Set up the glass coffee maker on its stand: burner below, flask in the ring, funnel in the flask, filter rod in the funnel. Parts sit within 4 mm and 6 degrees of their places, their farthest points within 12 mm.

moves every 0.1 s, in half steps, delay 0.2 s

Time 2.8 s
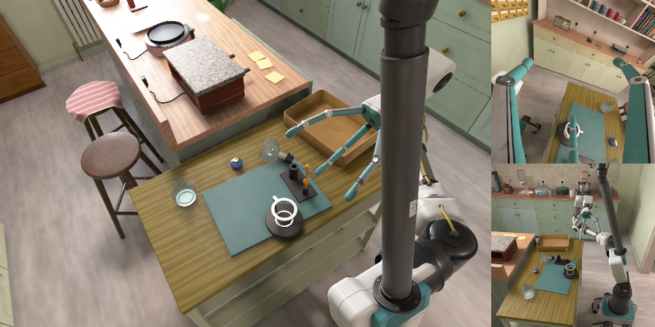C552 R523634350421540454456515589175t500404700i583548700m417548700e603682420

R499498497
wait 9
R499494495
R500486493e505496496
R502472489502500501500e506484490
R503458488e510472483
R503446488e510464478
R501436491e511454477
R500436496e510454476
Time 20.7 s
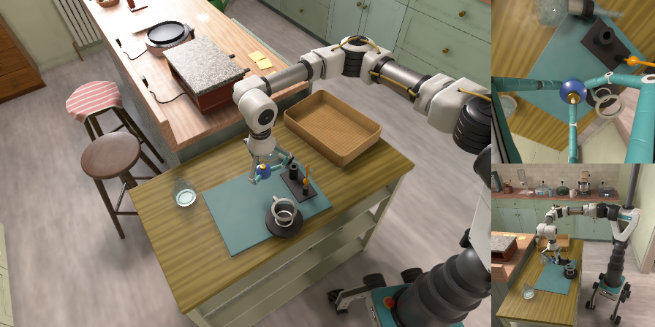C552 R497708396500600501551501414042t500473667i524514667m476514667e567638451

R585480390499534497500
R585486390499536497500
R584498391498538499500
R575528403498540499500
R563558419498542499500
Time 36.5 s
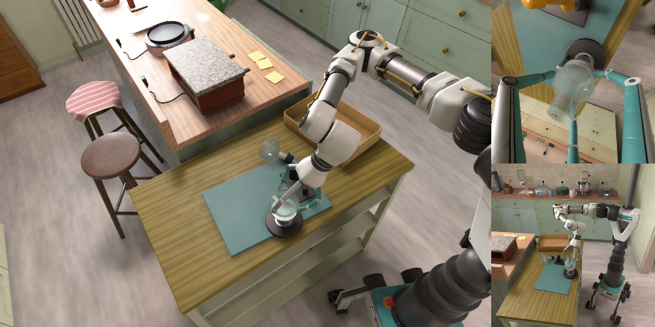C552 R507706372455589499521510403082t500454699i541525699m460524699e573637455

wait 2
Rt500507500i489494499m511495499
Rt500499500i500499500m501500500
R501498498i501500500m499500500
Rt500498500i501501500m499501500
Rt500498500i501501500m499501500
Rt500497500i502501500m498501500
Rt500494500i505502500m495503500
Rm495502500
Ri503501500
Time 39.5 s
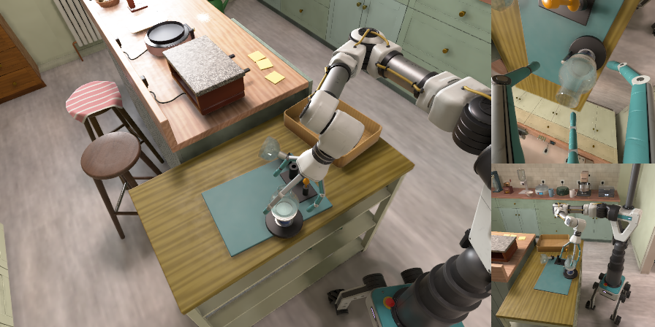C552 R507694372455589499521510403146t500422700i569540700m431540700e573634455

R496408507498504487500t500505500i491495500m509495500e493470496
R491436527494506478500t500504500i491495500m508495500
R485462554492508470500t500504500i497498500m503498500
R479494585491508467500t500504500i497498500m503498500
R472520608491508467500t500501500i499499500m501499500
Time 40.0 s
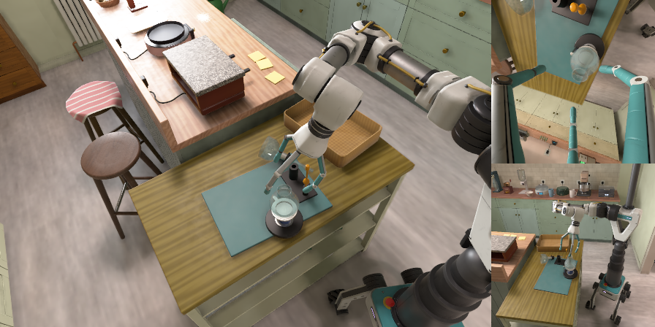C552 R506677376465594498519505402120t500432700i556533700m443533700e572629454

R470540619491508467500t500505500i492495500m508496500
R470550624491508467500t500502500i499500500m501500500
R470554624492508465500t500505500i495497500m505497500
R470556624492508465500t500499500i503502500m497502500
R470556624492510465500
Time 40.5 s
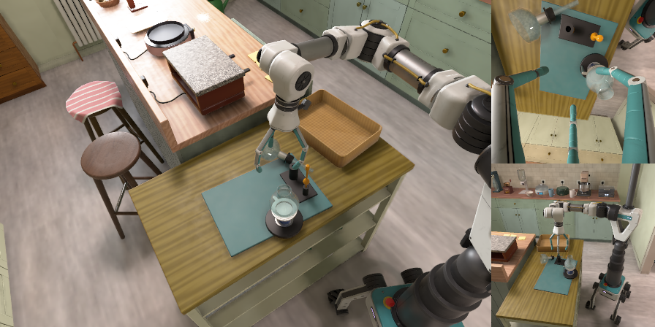C552 R501685400489599492514494401110t500437700i552530700m447531700e579632457

R470558624492510465500
R471556622492510465500
R471556622492508465500e443512471
R471554617493508468500
R473552614495508469500
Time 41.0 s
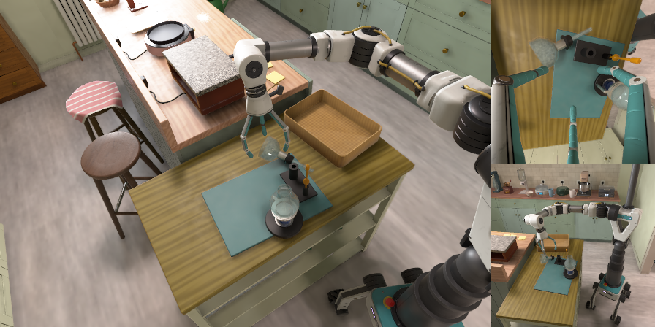C552 R496699429518597484504483401114t500436700i554532700m445532700e573636454

R478544598494508474500
R483538580497506477500
R488526556497504485500
R493514535501502491500
R497504517
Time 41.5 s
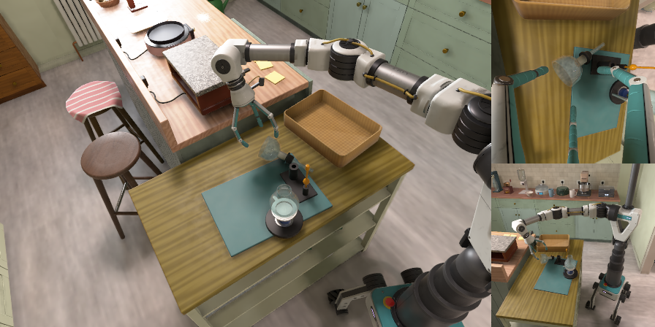C552 R492707446533592479496479402114t500436700i554532700m445532700e557638444

R501500505503500499500
hold
hold
hold
hold
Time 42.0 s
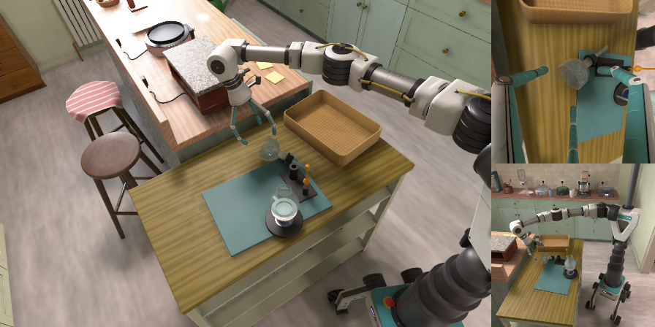C552 R492708449535591479495479402114t500436700i554532700m445532700e555638442

hold
R507506492499500497500
R512520488498500496500
R520542482496498491500
R528560479493498489500
R534566478494498487500
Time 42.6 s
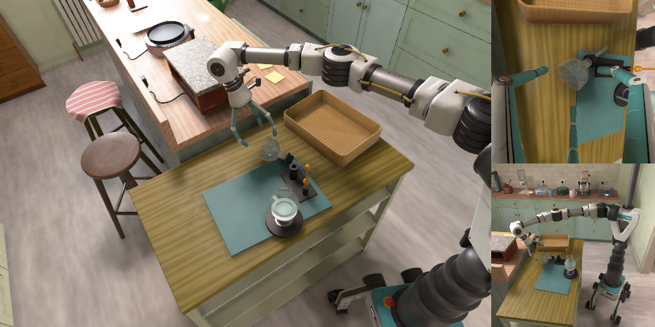C552 R493711447537590478495478402114t500436700i554532700m445532700e554640441

R533562480494500490500
R529550482
R528542484
R521532487
R517522491t500502500i499499500m501499500
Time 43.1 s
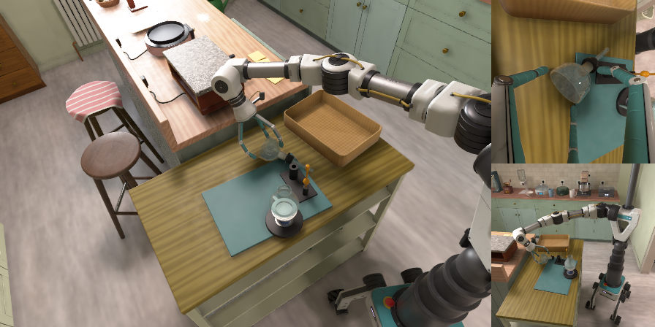C552 R499724444543587475494476403114t500436700i554532700m445532700e555646442

R508512493t500505500i497498500m503498500
R507506495
Rt500505500i497498500m503498500
Rt500505500i497498500m503498500
Rt500505500i497498500m503498500
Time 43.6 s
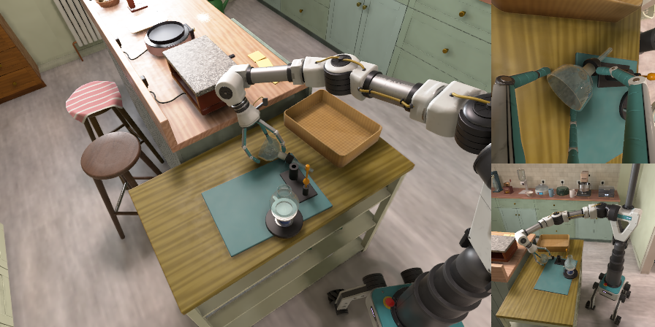C552 R501727443543587475494476403106t500441700i552530700m448530700e557648443

Rt500505500i496498500m503498500
Rt500505500i496498500m503498500
Rt500505500i496498500m504498500
Rt500505500i496498500m504498500
Rt500500499i496498500m500500499
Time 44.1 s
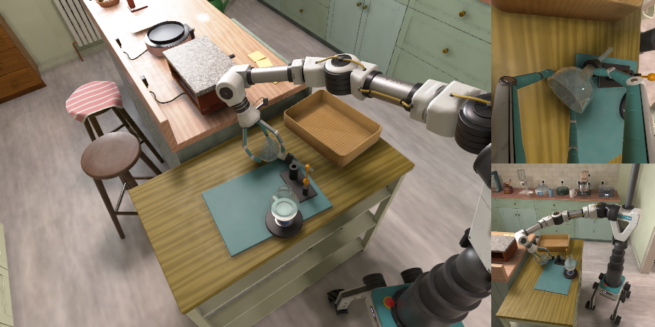C552 R501727443543587475494475403093t500449700i546526700m453528700e557648443

Rt500499500i496498500
Ri496498500m499500500
Ri496497499
Ri496497499
Ri496497500
Ri496498500
Ri496498501
Ri496498500
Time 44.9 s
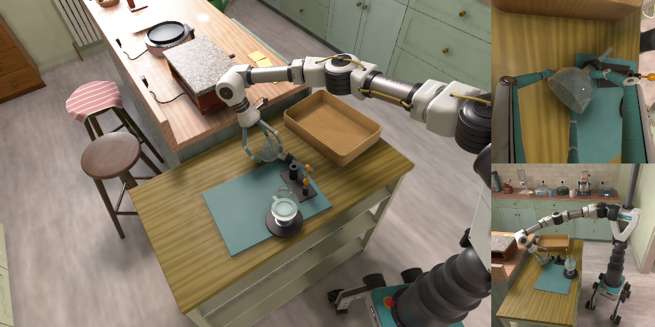C552 R501727443543587475494475403087t500448700i536521699m452528700e557648443

Rt500501500i498499500m501499500
Rt500509499i490494498m511493499
Rt500517498i481489496m521488498
Rt500521497i475486493m526485496
R505494496t500523497i471484492m531482495
R505486496t500529495i464479488m538477492
R504472498t500530494i463478487m540476491
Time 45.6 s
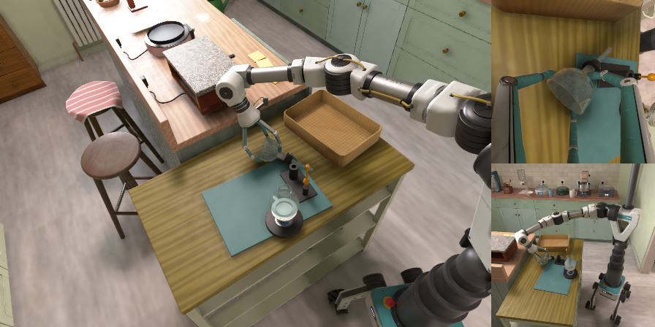C552 R501727443543587475494475403080t500452699i533519699m454527699e557648443

R504446498499496506500
R505422496499492513500i463478487
R505396491500486523500
R505378487500482532500
R502368476501480538500
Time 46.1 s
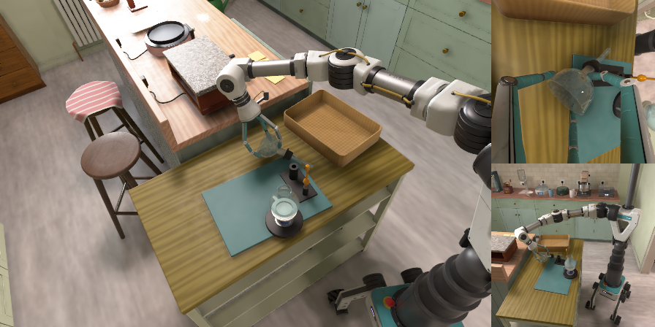C552 R501717442538590477499475403079t500454698i532520699m454527699e563643448

R499370462500478539500
R493378448499478541500
R485386434499476541500
R482394420499478541500
R478400411500478539500t500527496m541475491
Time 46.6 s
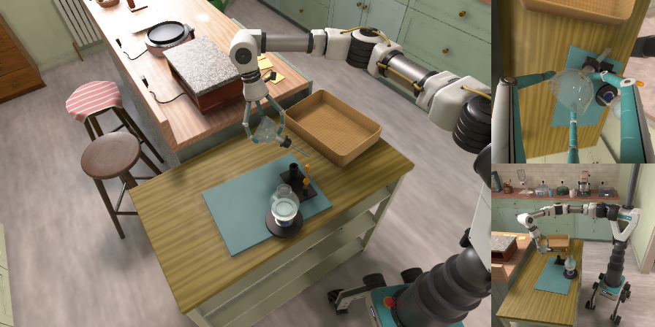C552 R498692435514597482522479405079t500454698i532520699m454528699e576635456

R476404403500478539500
R477408401500478539500
R486410401500478539500e509480505
R495410402498476538500
R508408403499476541500
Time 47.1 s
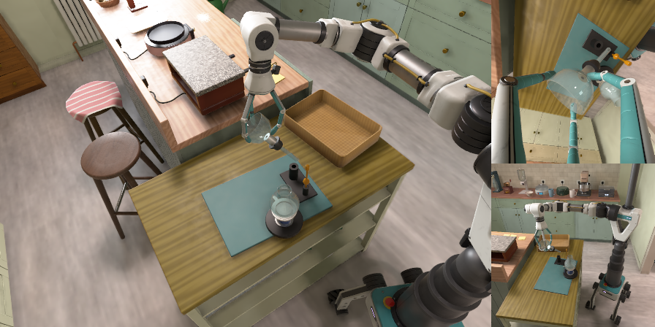C552 R491671414485597483543491410079t500454698i533520699m455527699e579631457

R520408403499476541500
R535408405499478541500i462479487m540476491
R547410407499478541500
R557412410498478538500
R561416411498478538500
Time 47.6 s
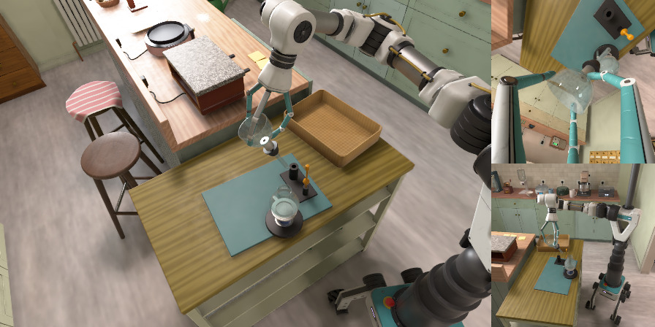C552 R493653396462590479557505418079t500454698i532520699m455528699e583628459

R563422412499478537500
R561434415500478539500
R554458427501478538500
R545484443499478537500
R531508463501480531500
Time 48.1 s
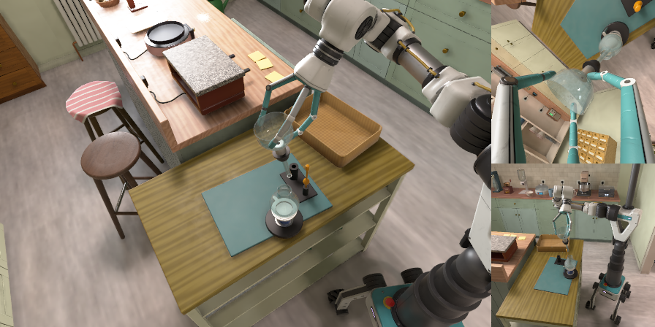C552 R504638378442576472565523428079t500454698i532520699m455528699e589626461

R520522477499484525500
R513524486499488518500m541476491
R507520492500492512500
R505512496499496506500
R502506497
